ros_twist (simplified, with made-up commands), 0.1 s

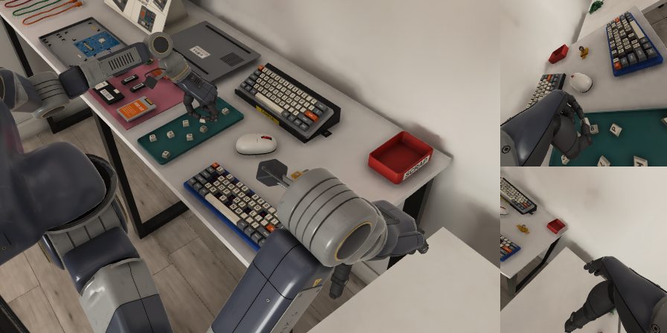R 334 -489 366, 0 0 -100, 100 0 0, 96, tips 15 -12 123, 21 106 124, 4 106 125, -13 107 122, -28 104 102. L 577 222 44, 0 1 -100, -45 89 1, 3, tips 18 -33 107, 18 -59 108, 7 -44 64, -10 -41 57, -22 -41 52. Base. Camera -2 -676 920, 44 55 -71, 74 -67 -5

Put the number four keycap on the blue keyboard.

right_twist: {linear: {x: -0.003, y: -0.001, z: 0.001}, angular: {x: 0.00, y: 0.00, z: 0.00}}
right_gripper: {position: 0.096}
right_thumb: {thumb_x: 0.000, thumb_y: 0.000, thumb_z: 0.000}
right_index: {index_x: 0.000, index_y: 0.000, index_z: 0.000}
right_middle: {middle_x: 0.000, middle_y: 0.000, middle_z: 0.000}
right_ring: {ring_x: 0.000, ring_y: 0.000, ring_z: 0.000}
right_little: {little_x: 0.000, little_y: 0.000, little_z: 0.000}
left_twist: {linear: {x: -0.094, y: -0.256, z: 0.046}, angular: {x: -0.06, y: 0.00, z: 1.25}}
left_gripper: {position: 0.000}
left_thumb: {thumb_x: 0.000, thumb_y: 0.000, thumb_z: 0.000}
left_index: {index_x: 0.000, index_y: 0.000, index_z: 0.000}
left_middle: {middle_x: 0.000, middle_y: 0.000, middle_z: 0.000}
left_ring: {ring_x: 0.000, ring_y: 0.000, ring_z: 0.000}
left_little: {little_x: 0.000, little_y: 0.000, little_z: 0.000}
cmd_vel: {linear: {x: 0.000, y: 0.000}, angular: {z: 0.00}}
